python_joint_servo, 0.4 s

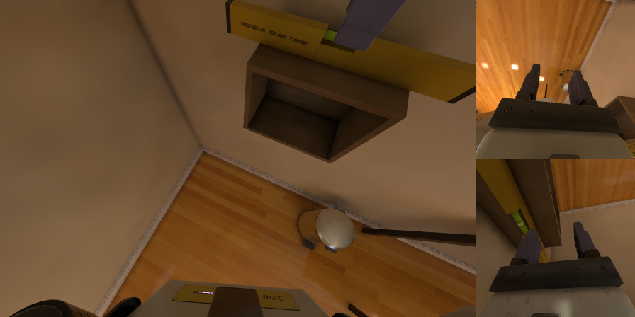R joints 134 31 -99 92 -51 102 -5, 450 -131 596, 0 0 -100, -92 38 0, 58. L joints 58 129 -31 136 127 -97 87, 174 450 472, 0 0 -100, 92 -38 0, 50. Torso joints 349. Base. Camera 216 3 712, 36 2 -93, 6 -100 0
right.servo_j([2.347, 0.534, -1.731, 1.609, -0.895, 1.787, -0.083])
right.gripper.move(0.058)
left.servo_j([1.012, 2.259, -0.541, 2.378, 2.225, -1.686, 1.517])
left.gripper.move(0.050)
torso.move(0.349)
base.move(0.000, 0.000, 0.000)

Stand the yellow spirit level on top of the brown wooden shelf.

right.servo_j([2.371, 0.538, -1.706, 1.670, -0.855, 1.779, -0.016])
left.servo_j([1.012, 2.259, -0.540, 2.377, 2.225, -1.687, 1.517])
